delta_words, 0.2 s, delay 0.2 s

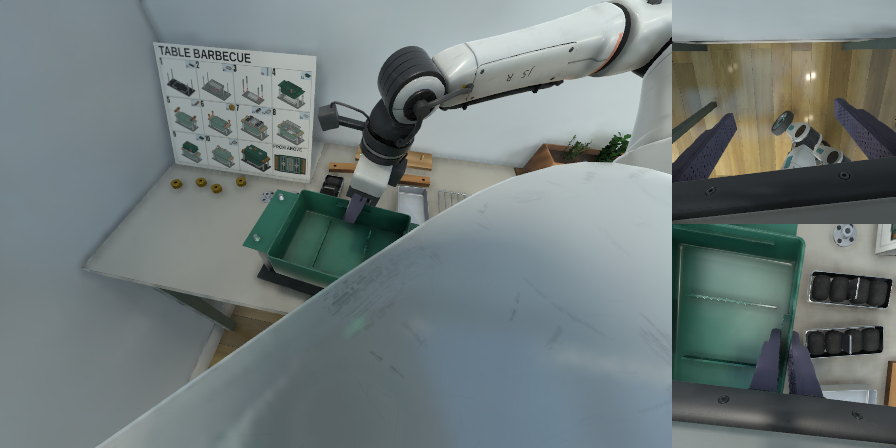R 32 385 297, -20 98 6, 31 0 95, 11. L -516 279 -163, 0 100 0, 7 0 100, 128. Base. Head -36 55. Camera 1293, 0 82 57, 100 0 0

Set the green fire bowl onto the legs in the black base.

R down 16 near 1 tipnear 1 close 11 L right 0 B500500500 E501500
